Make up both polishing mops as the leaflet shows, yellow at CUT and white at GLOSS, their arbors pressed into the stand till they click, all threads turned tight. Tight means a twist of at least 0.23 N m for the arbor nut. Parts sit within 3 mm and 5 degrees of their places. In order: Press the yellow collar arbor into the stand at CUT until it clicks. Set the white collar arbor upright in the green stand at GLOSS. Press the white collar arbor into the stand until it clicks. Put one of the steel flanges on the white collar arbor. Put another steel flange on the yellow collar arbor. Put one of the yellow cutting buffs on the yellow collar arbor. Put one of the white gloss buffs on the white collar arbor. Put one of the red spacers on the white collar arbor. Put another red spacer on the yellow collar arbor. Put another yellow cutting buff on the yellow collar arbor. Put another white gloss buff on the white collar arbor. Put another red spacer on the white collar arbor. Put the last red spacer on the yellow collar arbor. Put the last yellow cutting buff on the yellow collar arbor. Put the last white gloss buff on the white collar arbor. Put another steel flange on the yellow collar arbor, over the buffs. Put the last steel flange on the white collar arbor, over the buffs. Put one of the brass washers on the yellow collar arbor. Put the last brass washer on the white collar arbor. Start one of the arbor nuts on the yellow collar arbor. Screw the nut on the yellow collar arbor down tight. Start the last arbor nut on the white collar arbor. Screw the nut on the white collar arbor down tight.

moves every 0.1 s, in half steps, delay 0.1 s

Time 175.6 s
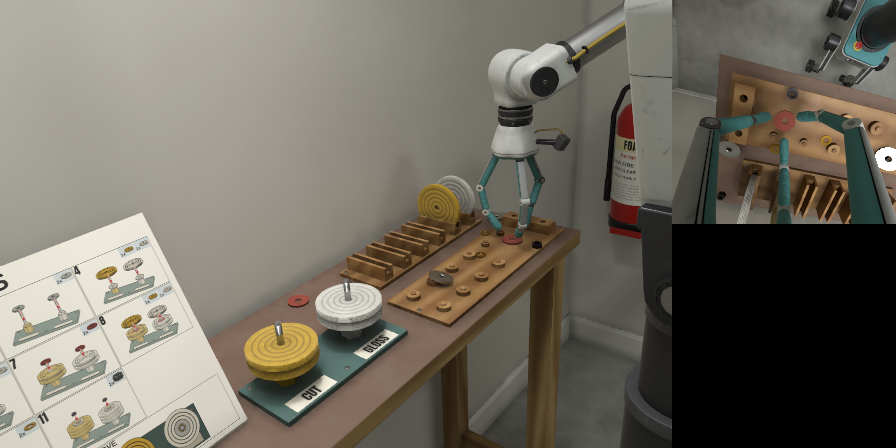C523 R576616507500600500414500449045t500471699i525514699m475514700e656502496

R497522497e493500504
R497522497
R499516496
R501512496t500502500i498499500m503498500
R502506498t500504500i496498500m505497500
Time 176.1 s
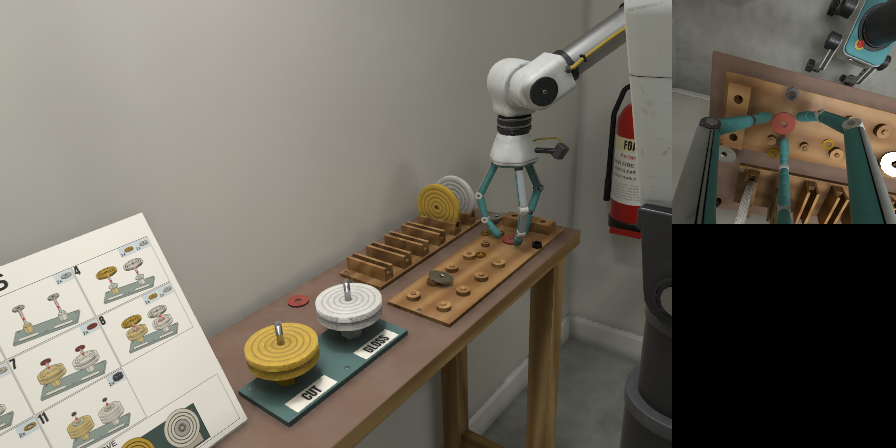C523 R575620507500600500414500449044t500471699i525514699m476514700e654503497

R500504498t500504500
Rt500504500i496498500m505497500
Rt500504500i496498500m505497500
R501500496t500504500i496498500
Rt500500501i501500500m500499500
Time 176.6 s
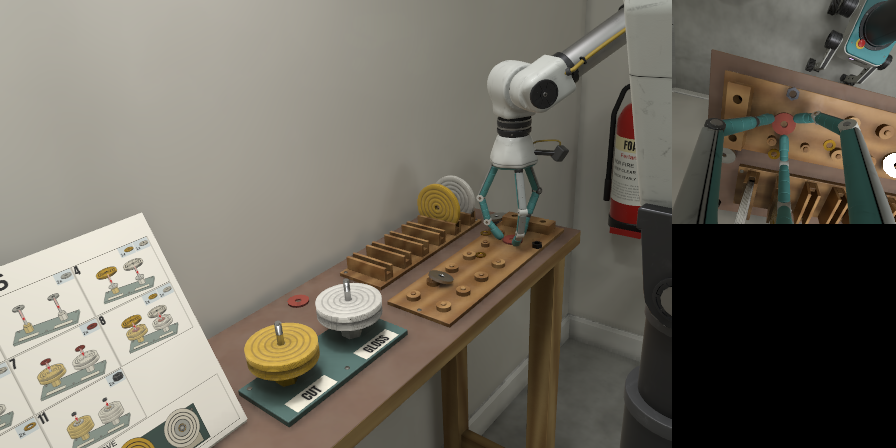C523 R575621507500600500414500449033t500477699i520512699m481511700e654503497

Rt500503499i495497498m506497498
Rt500507498i491495497m510494497
hold
hold
Rt500504499i493496498m507496498
hold
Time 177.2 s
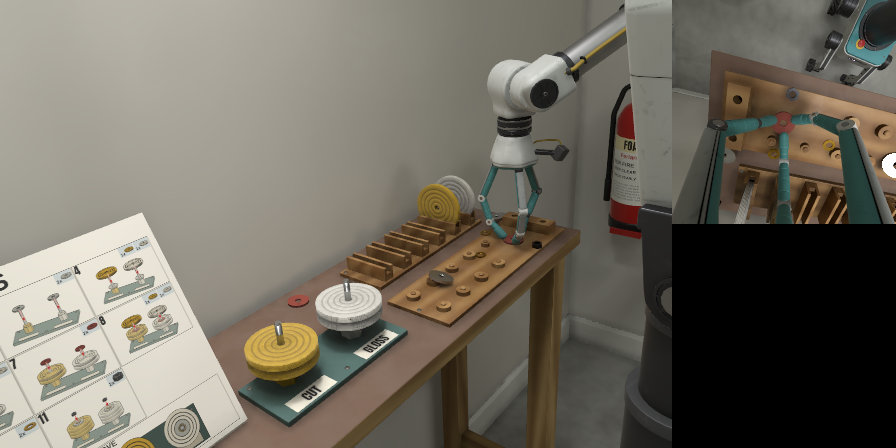C523 R575621507500600500414500449024t500481698i517509698m485508698e654503497

hold
R502496498
R499486496
R493468489500496500500
R479448480500492500500
R454434459500484500500
R429428438500480500500
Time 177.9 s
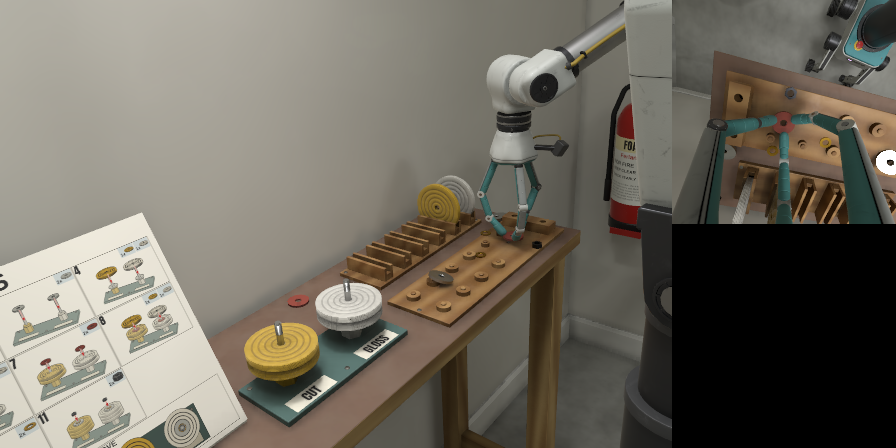C523 R574616506500600500415500447024t500481698i517509698m486508698e654501497

R406430421500476500500e438478524
R396436411500474500500
R391440408500474500500
R390446404500474500500
R390450404500474500500
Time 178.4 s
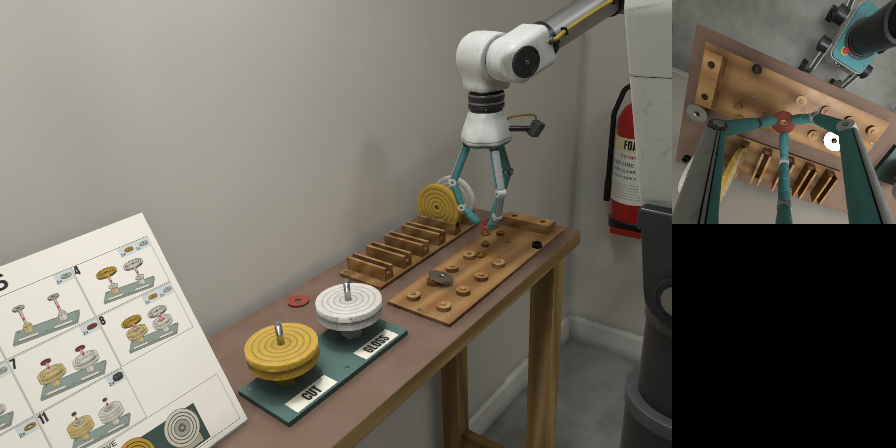C523 R555603491500600500425500434024t500481698i517509698m486508698e637498502

R388454402498474500500
R388458404498474500500e371478511
R388460402498474500500
R388462402500474500500
R387464400500476502500
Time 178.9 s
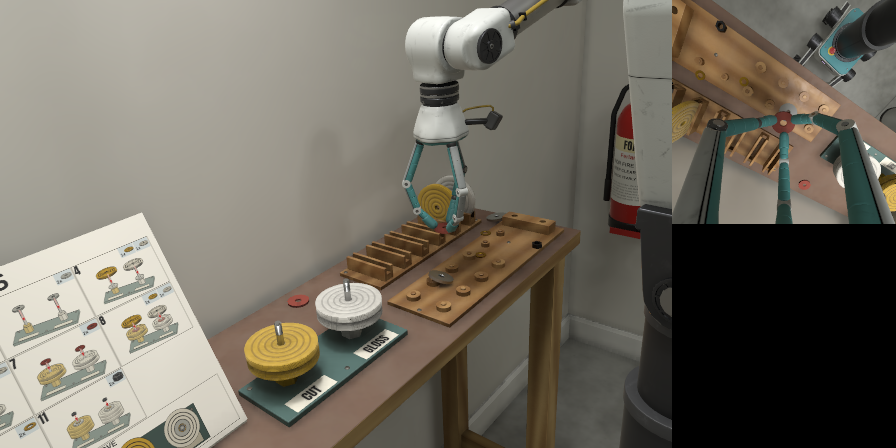C523 R533595472500600499438499422024t500481698i517509698m486508698e611494504

R386468403500476502500
R385470401500474502500e366490469
R385476401500472500500e366490463
R385482401500472500500e366494452
R390502404500472500500e374508449
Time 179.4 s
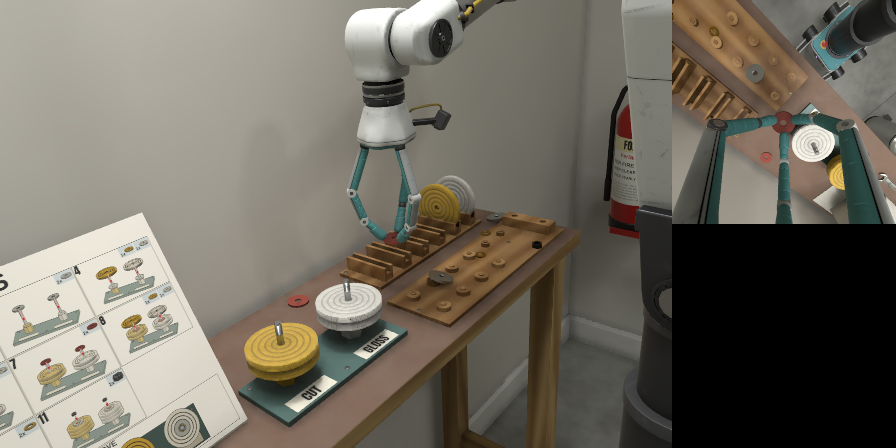C523 R510589453500600500453500412024t500481698i517509698m486508698e583492498

R401520414500472502500
R431532438500478502500
R461532466
R489524486
R499512496
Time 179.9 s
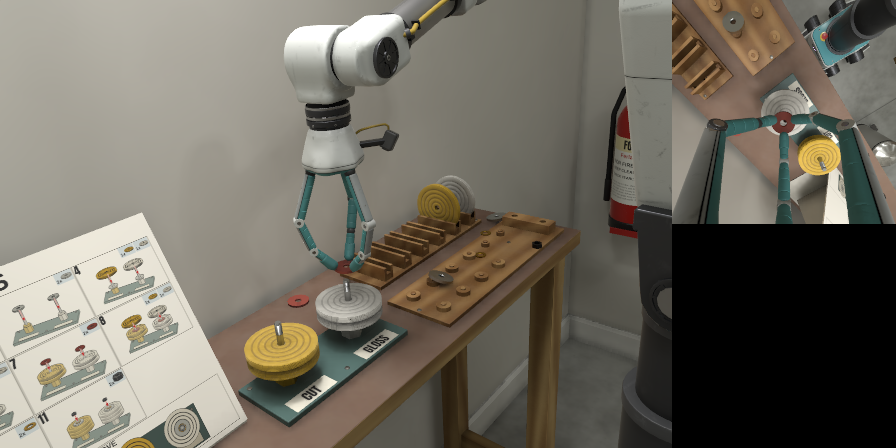C523 R494594440500600500467500406024t500481698i517509698m486508698e567496490

hold
hold
hold
R499500494
R496504493
R496506493
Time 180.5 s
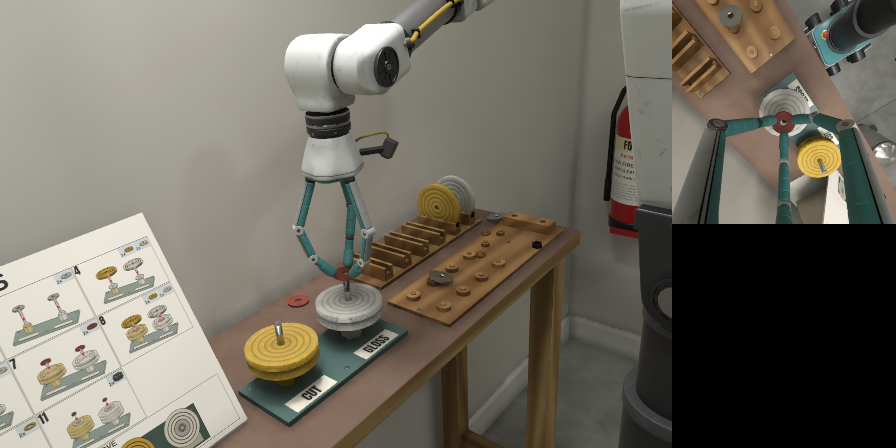C523 R494595440499600500467500406024t500481698i517509698m486508698e567497490

R499508494
R499508496
R501508496
R499510496
R499510496
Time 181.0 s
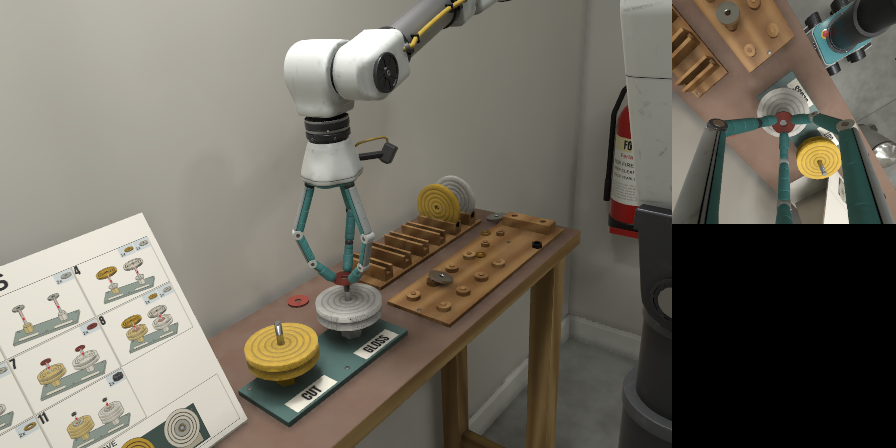C523 R494596439499600500467500406024t500481698i517509698m486508698e567498490

hold
hold
hold
R500498498
hold
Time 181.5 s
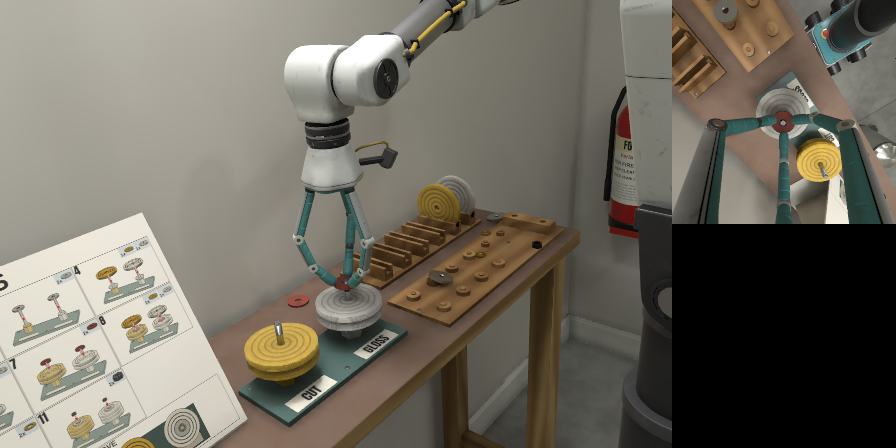C523 R494598439499600500467500406024t500480699i517509698m486508698e566499489

hold
R500520498
R500540498t500504499m506497498
R499544496t500501499i496498499m502499499
R499532496t500496500i502502500m495503500
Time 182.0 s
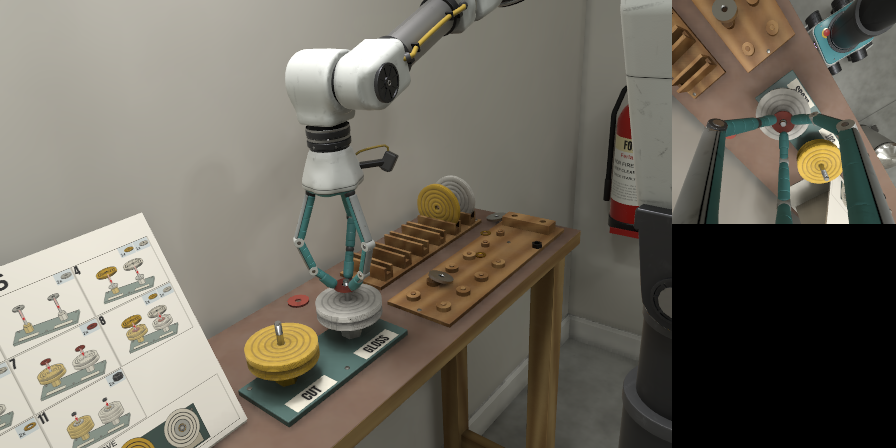C523 R494600439499600500467500406024t500480699i517509698m486508698e566500489

R499514496500500500500t500493501i506504501m491506501
Rt500493501i508505501m490506501
Rt500496501i505503501
hold
hold
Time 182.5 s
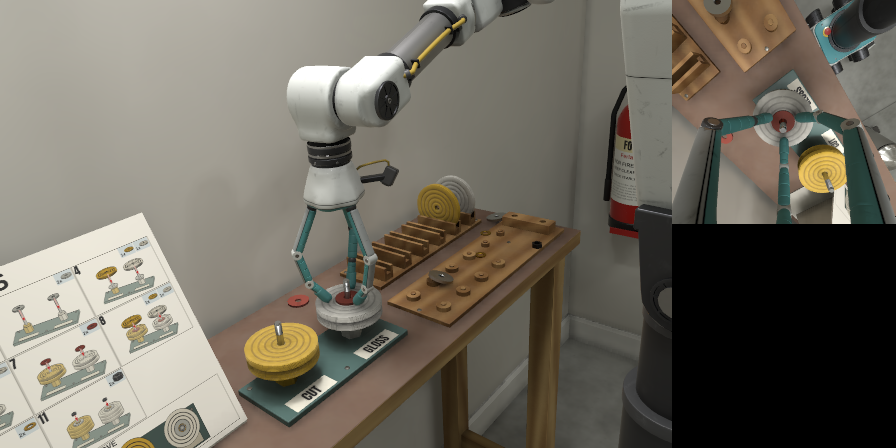C523 R494604439500600500467500406042t500473700i524514699m476514699e566503489

R502482498
R500464498
R498434500e506456507
R492418508t500499500i501501500m499500500
R472428539
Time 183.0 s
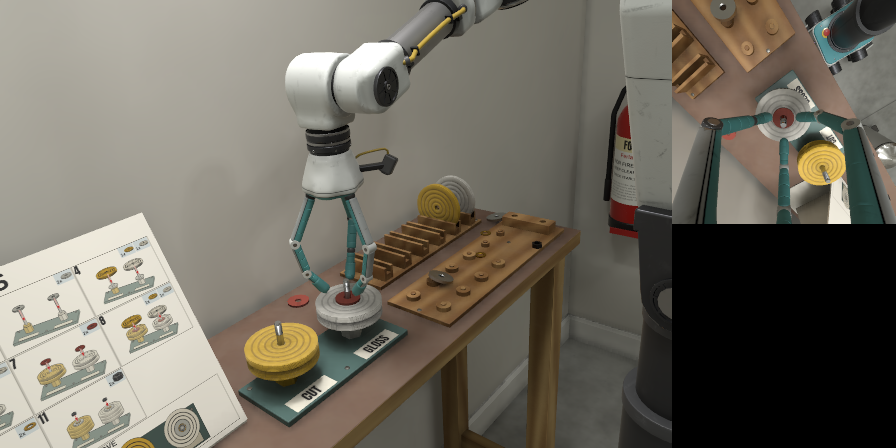C523 R494597440499600500467499406043t500472700i524514699m476514699e567498490

R449452573502500500500
R430494600t500499500
R424530609502500502500e481522488
R425560605e476538483
R430580600503500503500e468550476
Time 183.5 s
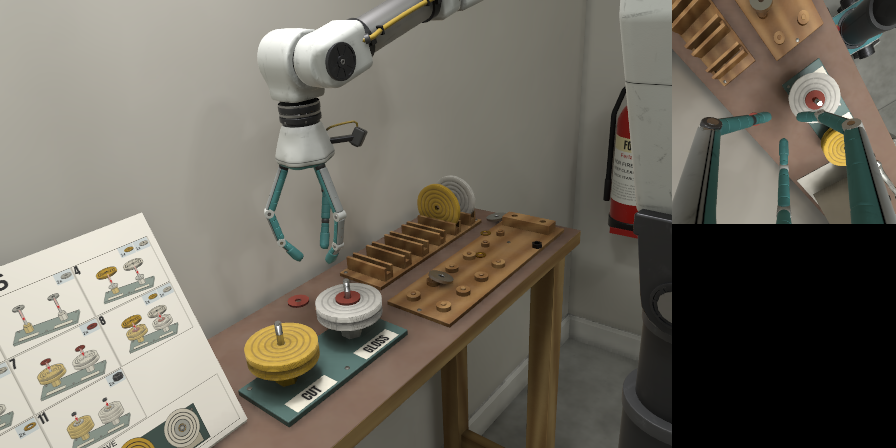C523 R483594455500600500467500406045t500471700i525515699m475514699e566497489

R441602583
R452612568
R468598542503500503500
R484574520
R495540507
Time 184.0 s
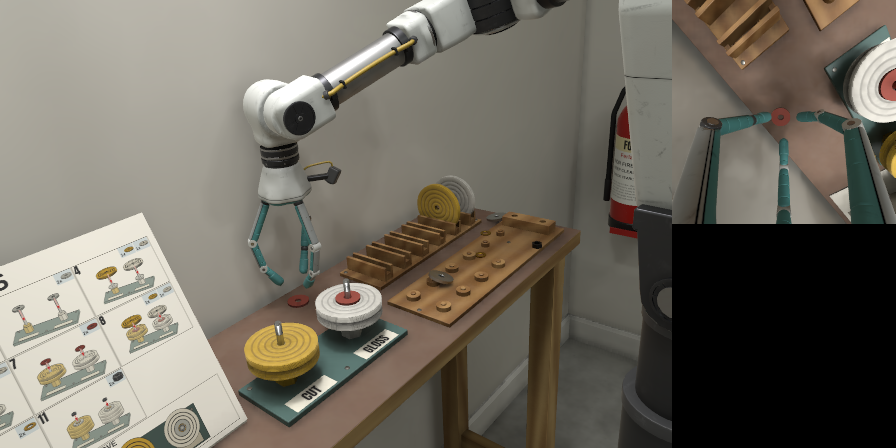C523 R473614470499600500467500406045t500471700i525515699m475514699e560509484

hold
hold
hold
hold
R501510496
R501520494
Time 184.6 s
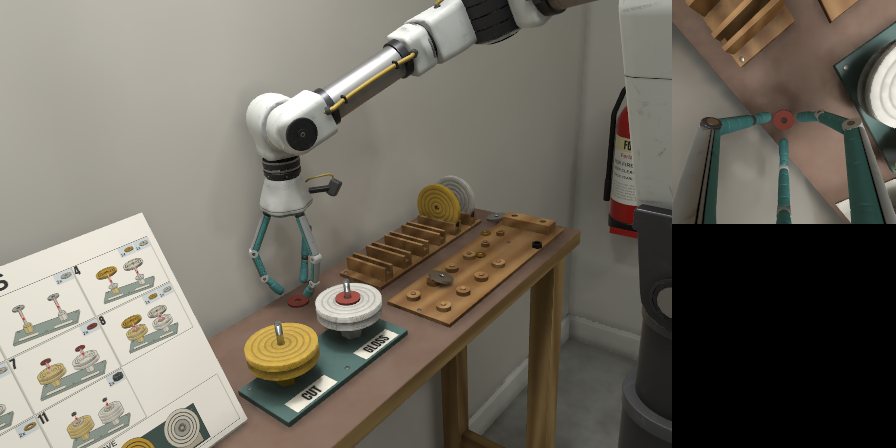C523 R472617471498600501467500406045t500471700i525515699m475514699e559512483

R501526494
R499524494
R499518496
R500512498t500503500i498498500m502499500
R500508498t500505500i496497500m504498500
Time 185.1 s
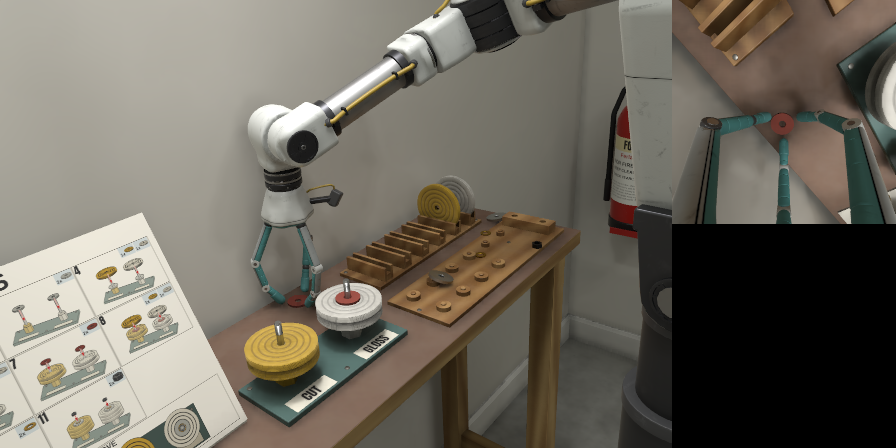C523 R472622471498600501467500406045t500471700i525515699m475514699e559515482

Rt500505500
Rt500505500i496498500m504498500
Rt500505500i496498500m504498500
Rt500505500i496498500
Rt500500499i496498500m499500500
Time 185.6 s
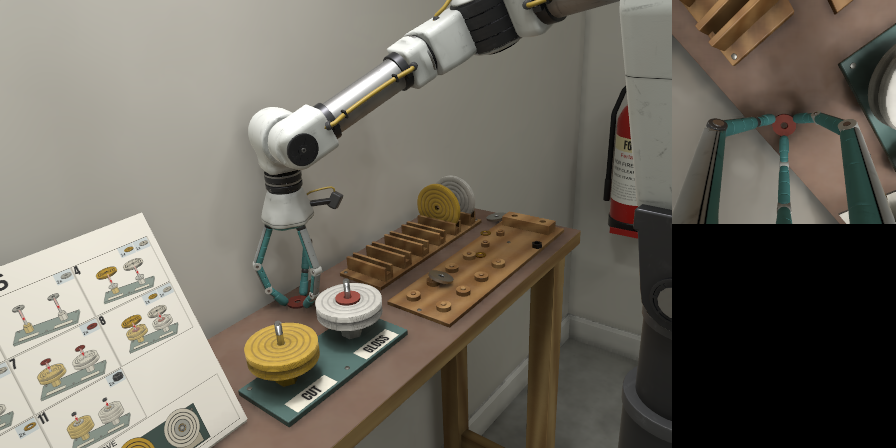C523 R472623471498600501467500406032t500479700i520511699m480512699e558515481

Rt500502499i498499499m502498499
Rt500507498i493496498m508495498
Rt500508498i493496497m510494497
Ri493496498m509495498
R502502498t500505499i494497499
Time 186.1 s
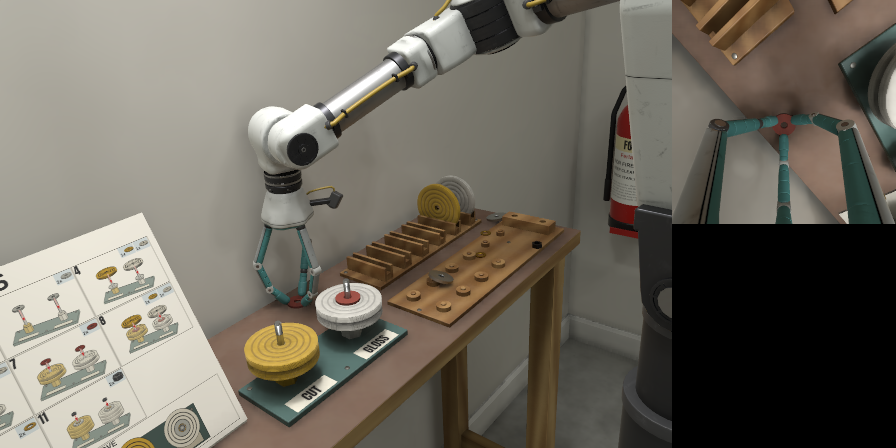C523 R472623471498600501467500406025t500483698i516509698m482510699e558515481

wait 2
R502496498
R501486496e498488502
R500468492e497476505
R500448484
R499426459
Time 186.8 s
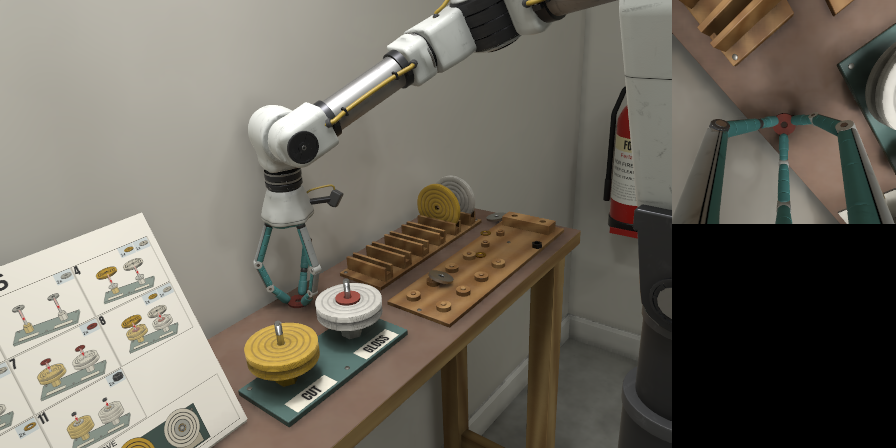C523 R472620470498600501467500406024t500483698i516510699m483509699e559512482

R501414432500500498500
R498410410
R499412394
R499420385500500498500e476456485
R498426382e473458479
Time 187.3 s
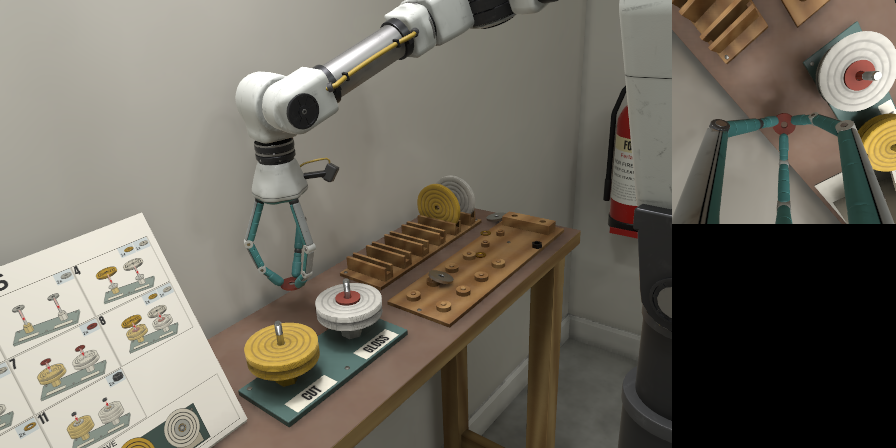C523 R472604456498600501467501406024t500483698i516510699m483509699e556504482

R497432380498500498500e465462473
R498438375
R498444373
R500454371498500498500
R499480377
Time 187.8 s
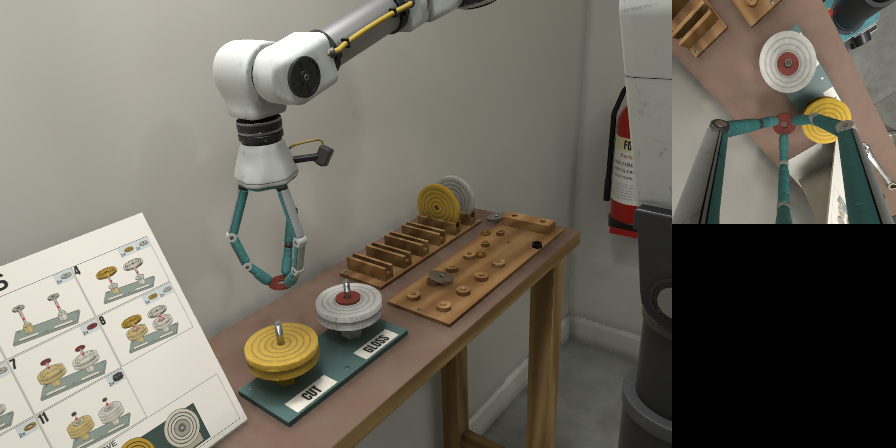C523 R472593435498600501467500406024t500483698i516510699m483509699e551498477

R498506392
R499526424500500498500
R499530459500500498500e480516476
hold
R501510496
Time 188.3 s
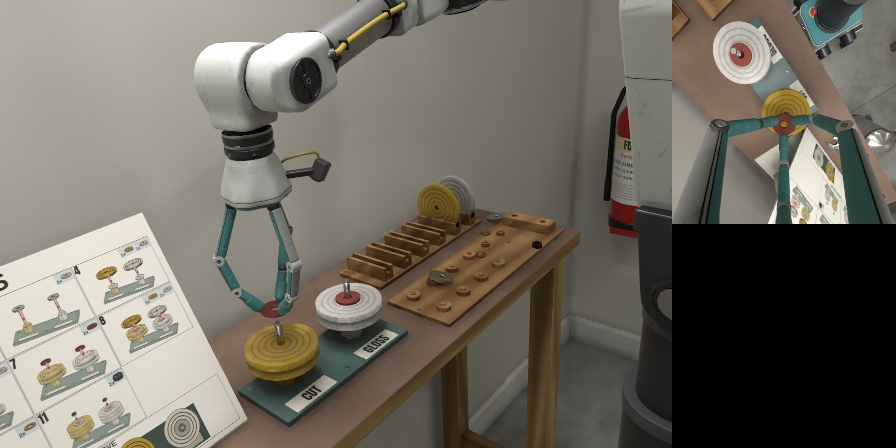C523 R471593416500600500467500406024t500483698i516510699m483509699e543499469

R501504496
hold
hold
hold
R499504496
R499508496
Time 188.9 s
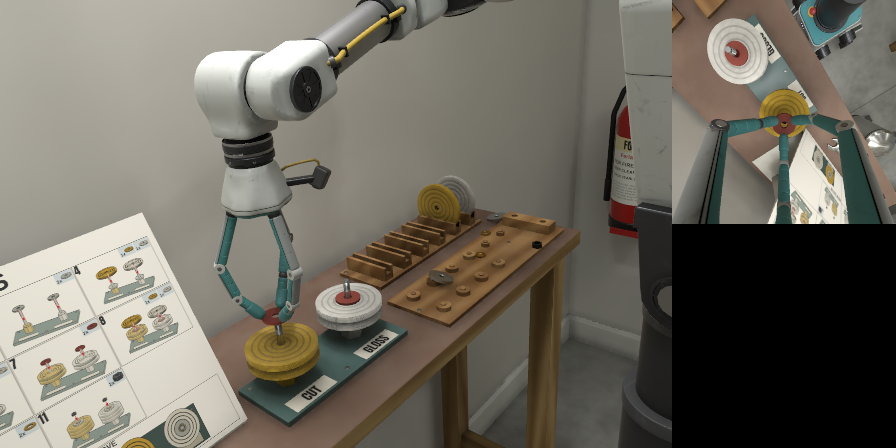C523 R471595415500600500467500406024t500483698i516510699m483509699e543499469

R499512496
R499512496
R502512498
R502510498
Rt500503499i495497498m505497498
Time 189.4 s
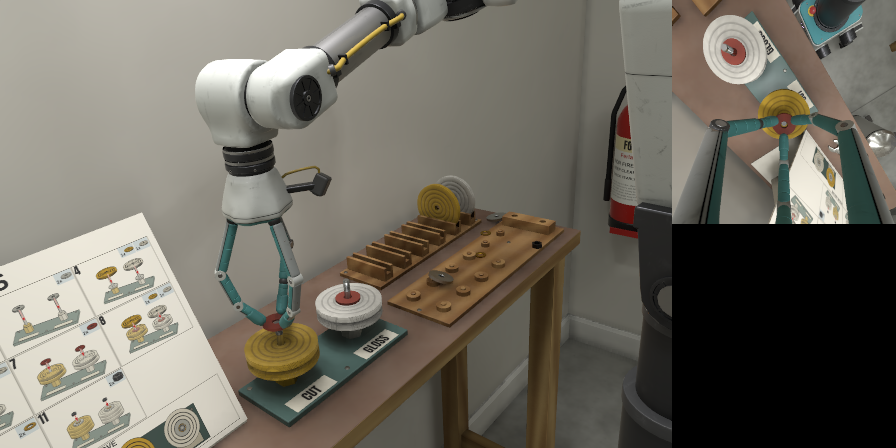C523 R471597415500600500467500406024t500483698i516510699m483509699e543501468

Rt500504499m506497498
Rt500502499i496497498m505498498
R499498496
hold
hold
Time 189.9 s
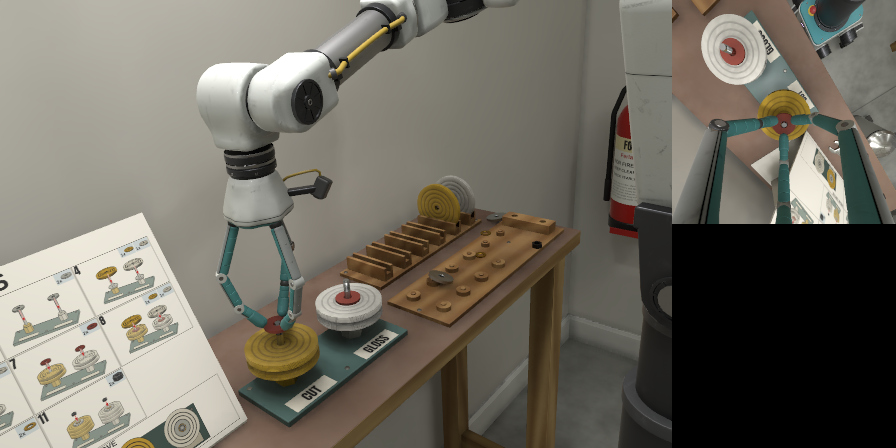C523 R471598415500600500467500406024t500483698i516509698m483509698e543501468

R500522498
R500540498i496498499
R502544498t500499500i498499500m501499500
R500532498t500494501i503502501m496502501
Rt500491501i507504501m493504501
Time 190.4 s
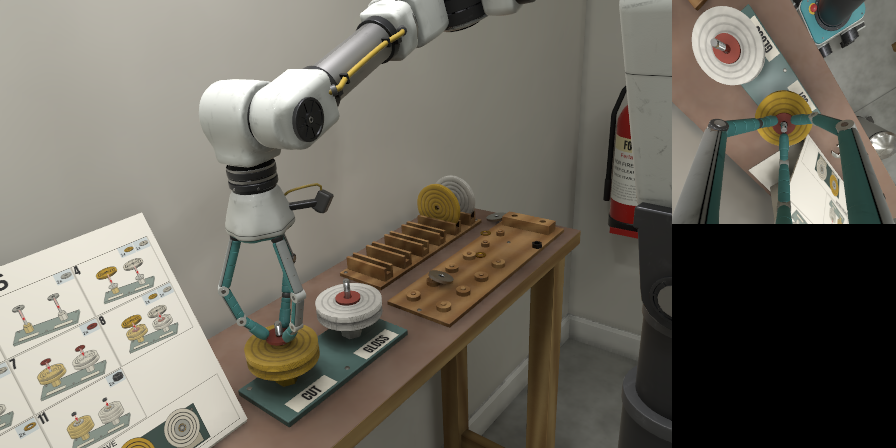C523 R471603415500600500467500406024t500482698i516509699m484509698e543504468

Rt500492501i507505501m493504501
hold
Ri502501500
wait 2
R501482496
R502462500t500503500i498499500m502499500
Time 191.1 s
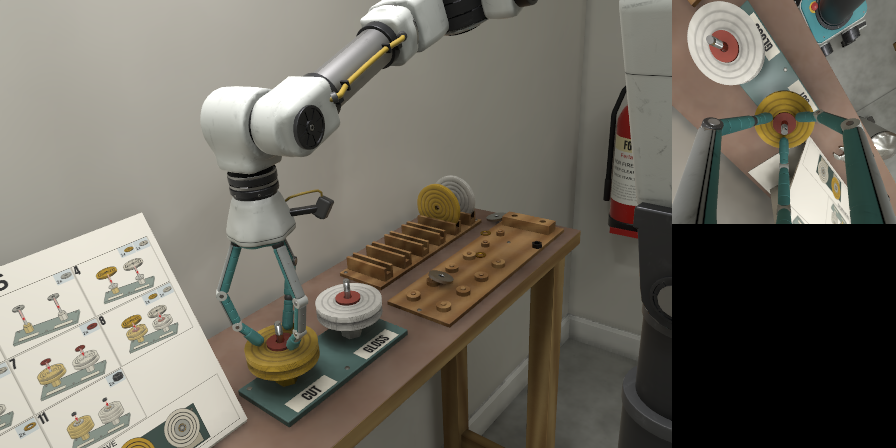C523 R471604415500600500467500406041t500473699i524513699m477513699e543505467

R498436511503502503500t500505500i496498500m504498500
R501422531506504507500t500505500i496498500e519446529
R521426565511508512500t500504500i496498500m504498500e540440550
R549442598514512515500t500504499i495497499m505497499
R574460621517514519500t500501500i499499500m501499500
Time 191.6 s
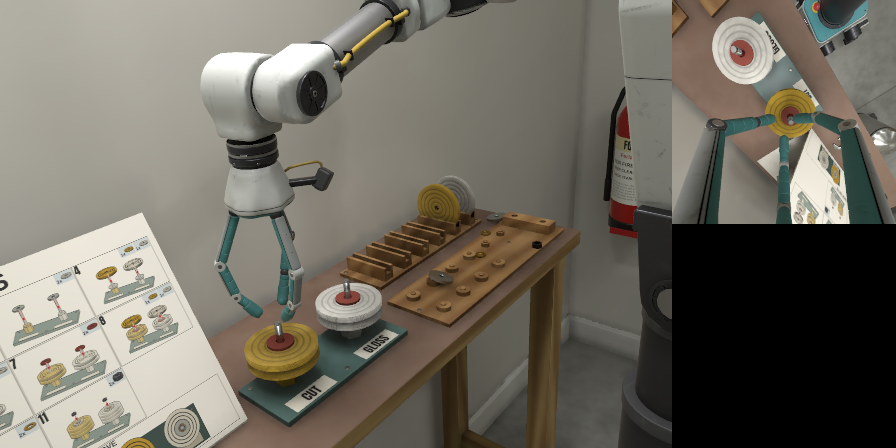C523 R472593421496600503464501407030t500479699i519511699m481511699e548496475

R590474627517516519500i499500500
R599482627517514521500i501500501m499501501
R604488624515514519500e637482588
R605492622515514519500e640488577
R607496619515514519500e646494567
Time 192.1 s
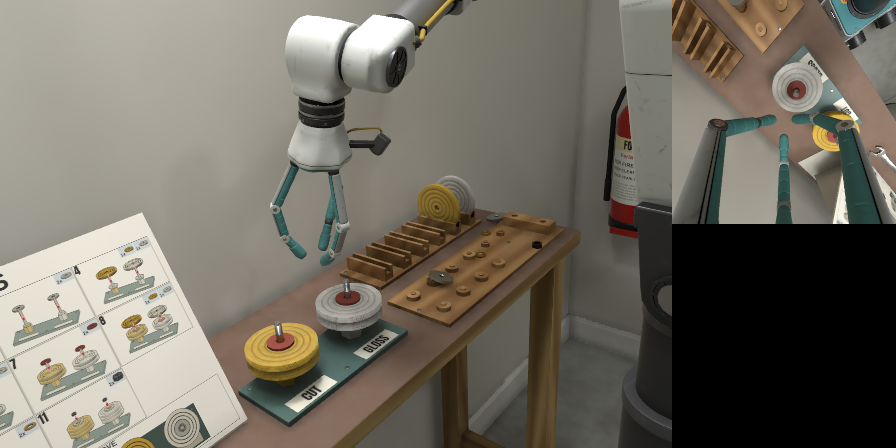C523 R487588445484598514456505411028t500480699i518510700m482511700e568492490

R608498617515514519500e657506561
R608500617515512519500e668512554
R610502617513512520500e678518542
R612506616513512522500e685524528
R612508616513512522500
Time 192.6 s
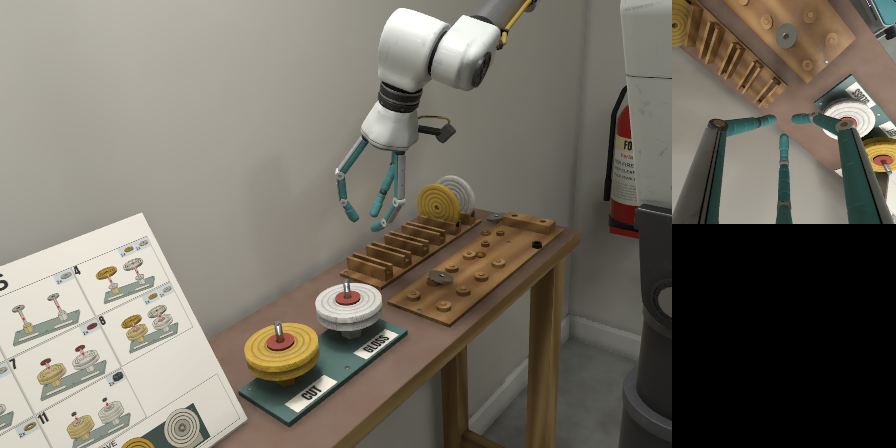C523 R508587471472593525447507416028t500480699i518510700m482511700e599493502

R614508614513512522500
R613512612513512522500
R613512612513512522500e701546463
R615518611513512522500e699544447
R617520611514512524500e692534432
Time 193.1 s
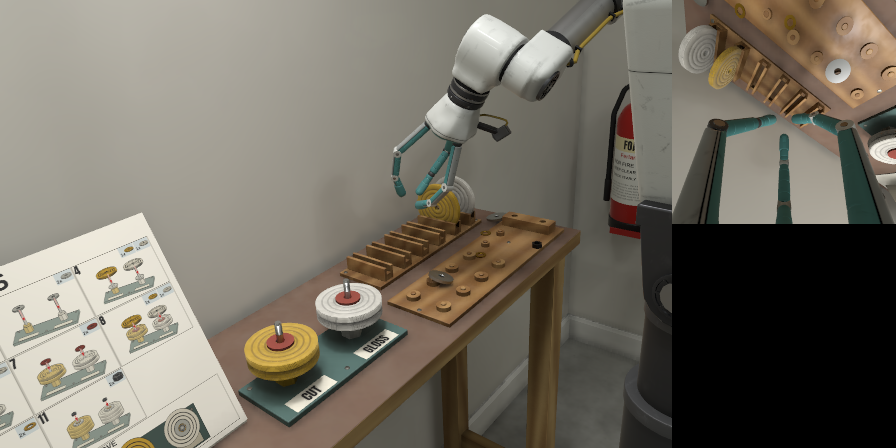C523 R532590497460584536438504421028t500480699i518510700m482511700e645501500

R618528607514512526500
R612536596514512526500
R577540571510508518500
R539538545507504511500
R509524521
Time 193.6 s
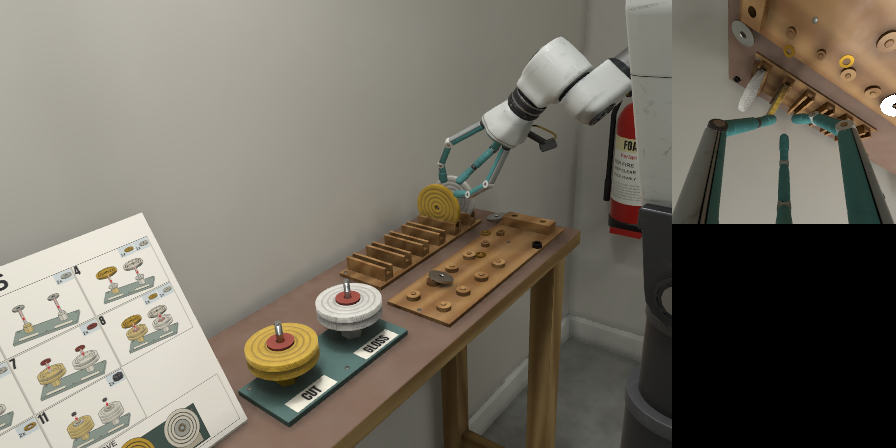C523 R551595516451575545432501426028t500480699i518510700m482511700e669505489

hold
R498502500
hold
hold
hold
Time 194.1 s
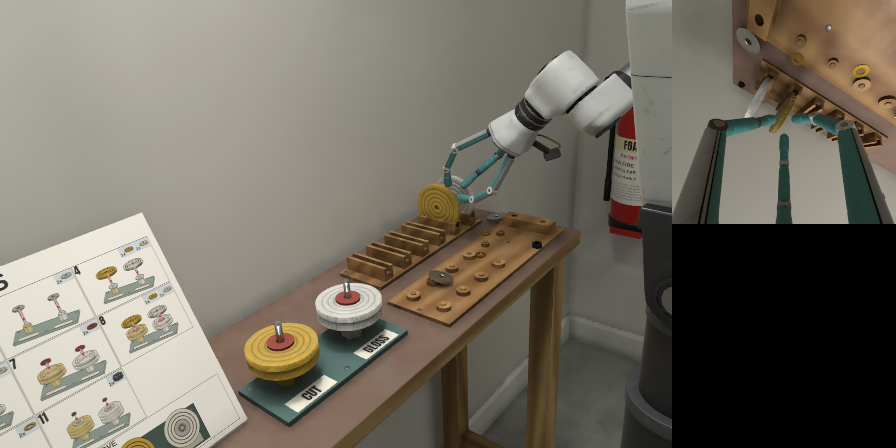C523 R552598519450573546432500426028t500480699i518510700m482511700e670506488

R489508505500502500500
R480518511t500502500i498499500m502498500
R475526516t500504499i494497498m506496498
R474526514t500502500i497499500m502498500
R482520512t500504500i496498500m504498500
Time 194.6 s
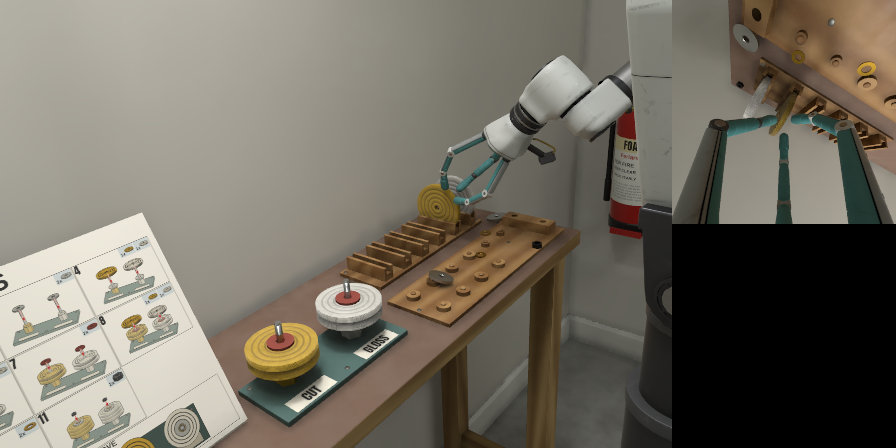C523 R550601521450573547432500427023t500482699i516509699m484509699e666507490

R487514507i497499501m503499501
R493508504t500504500i496498500m504498500
R494506501t500504500i496497500m504497500
Rt500499500i496497500m505497500
Ri496497500m500499500
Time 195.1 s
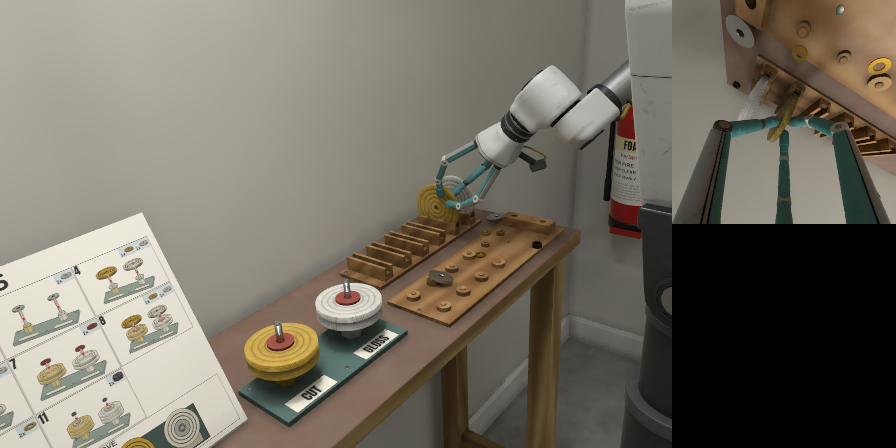C523 R547604523450573547432500427013t500486700i510506700m489506700e663509492

Ri495497500
Ri495497499
Ri495496500m499501500
Rt500506498i493495496m509495497
Rt500513496i485490492m517490493
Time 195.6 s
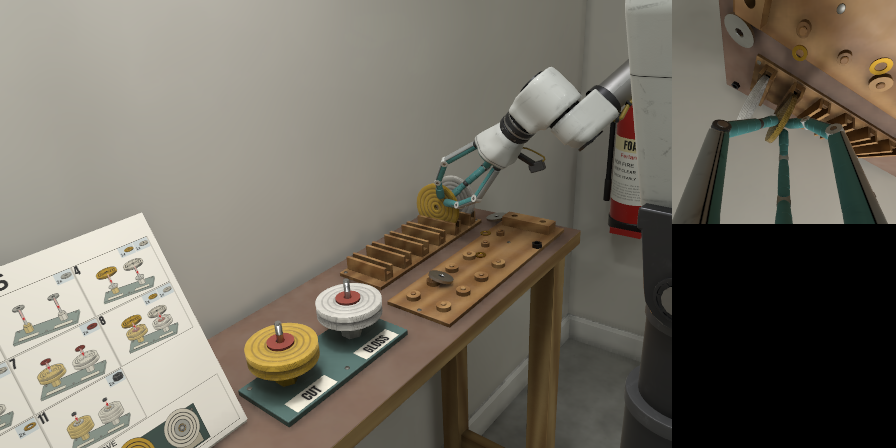C523 R547604523450573547432500427011t500483700i505504700m489506700e663509492

Rt500519493i479487488m523487489
R499492496m519489491
R499486496i480487489
R499474496i480486489
R500462498m519488491
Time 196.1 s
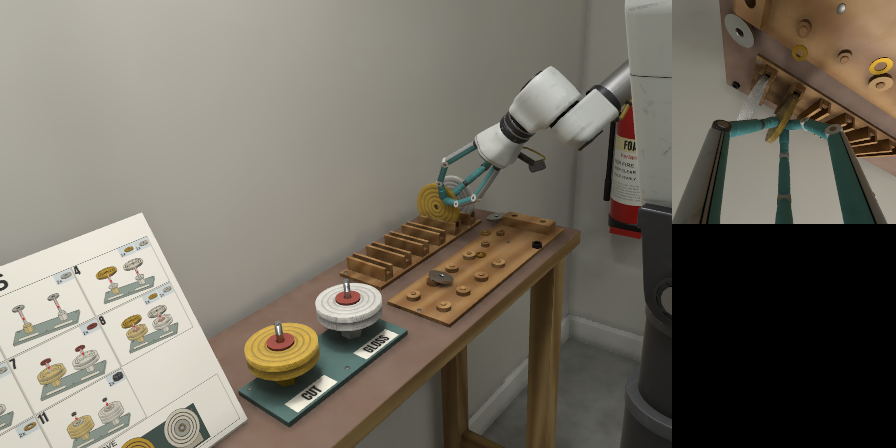C523 R547604523450573547432500427004t500486698i503504699m495504698e663509492

R499444494502496500500
R496424491506488501500
R487420468516466500500
R467430434529436502500
R449450401541414501500
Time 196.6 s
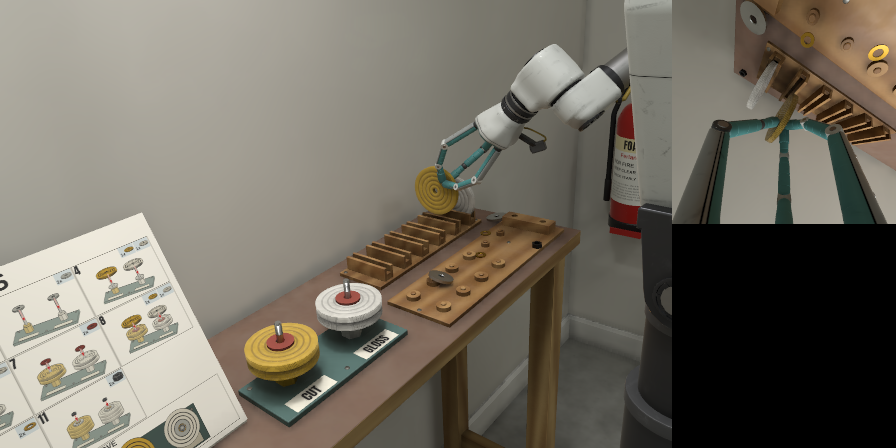C523 R546593522448572546436502423004t500486698i503504699m495503698e667505490

R436466379548406504500
R430478370551410507500
R427488367549418509500
R426492365548426512500
R426496365548432514500
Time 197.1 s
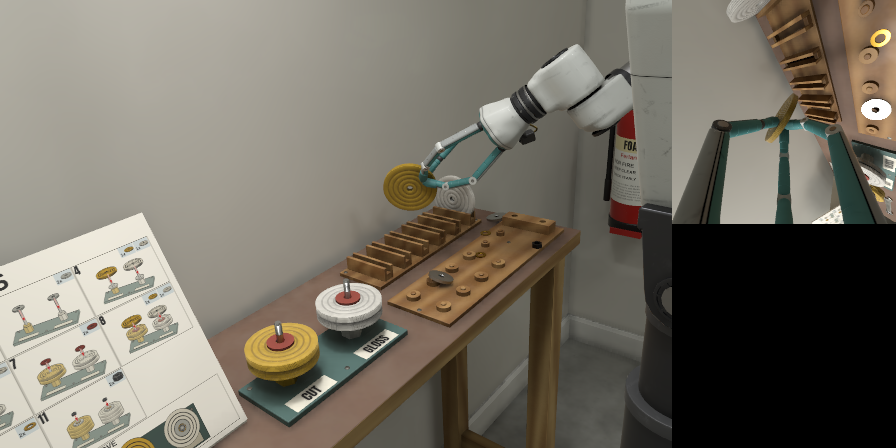C523 R531585497422557526492532406004t500486698i503504699m495503698e668508489

R424500361549440516500e445550521
R422502362549448518500e433558523
R422504362550458520500e415564525
R421504360550466522500e402574522
R421504360550474522500e383580518
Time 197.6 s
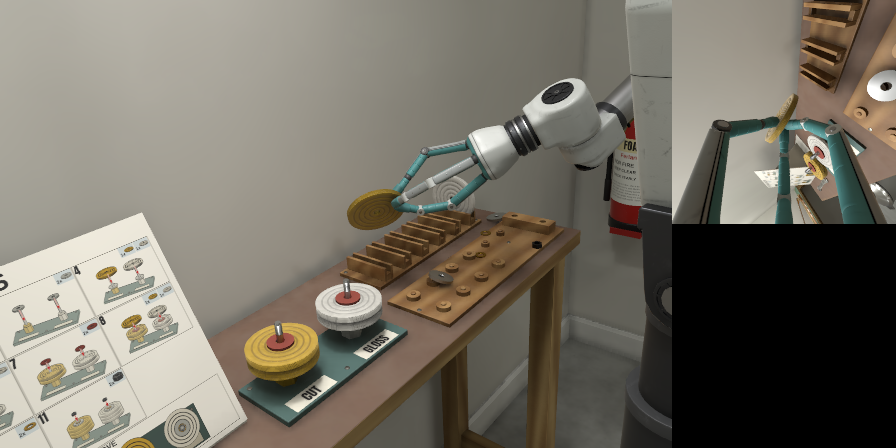C523 R517585472411544512519560422004t500486698i503504699m495503698e657517493

R424506361550482522500
R424508365550490520500
R430510372549498518500
R433512378547506516500e357616458
R439514383546510514500e359616440
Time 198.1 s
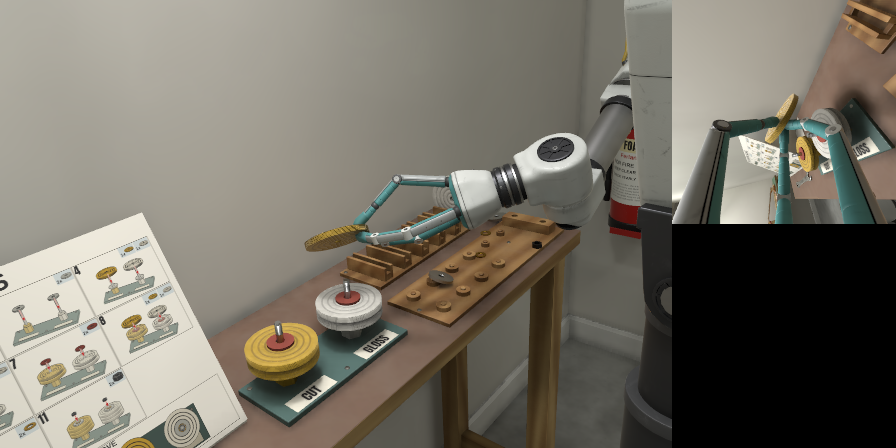C523 R500586444404526514516586452004t500486698i503504699m495503698e625541493

R439516387546514512500e362614423
R440518390545518510500e370612404
R441520392547522508500e376608387
R443524394546526506500e383602371
R446532399548528504500e394592360
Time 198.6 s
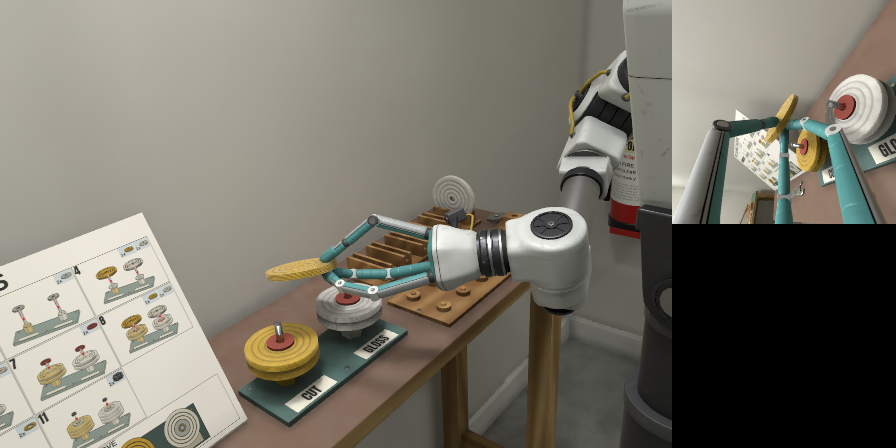C523 R488589424405511530506598481004t500486698i503504699m495503698e598563473

R453542410548530502500e408578355
R464546430539526499500e431558376
R478544458524518499500
R491532479512508499500
R499518494
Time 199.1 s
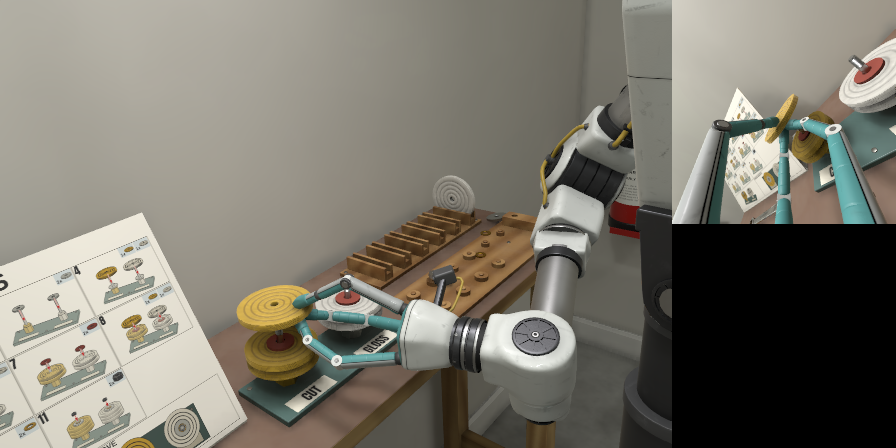C523 R480596410412500548504600506004t500486698i503504699m495503698e585575451

hold
Ri481487490m519489491
hold
hold
R500502502496500501500
R499504504493500504500
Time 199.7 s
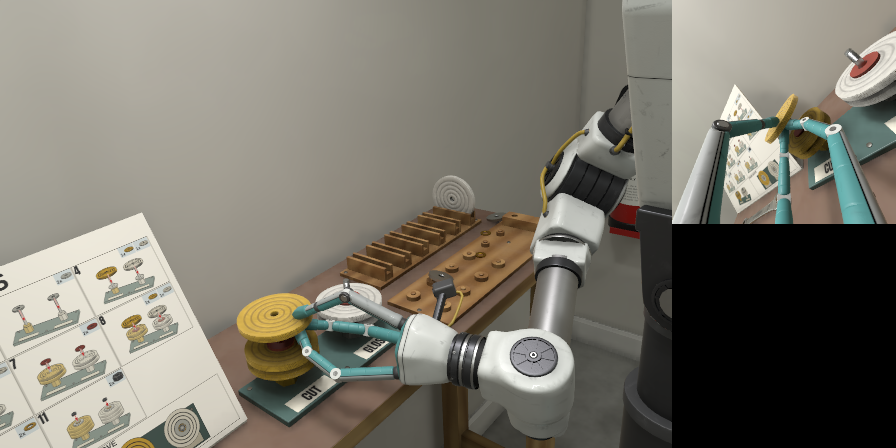C523 R480598410412500548504600507004t500486698i503504699m495503698e585575451

R499506504
R498508502
R500510500
R500510498
R501512496
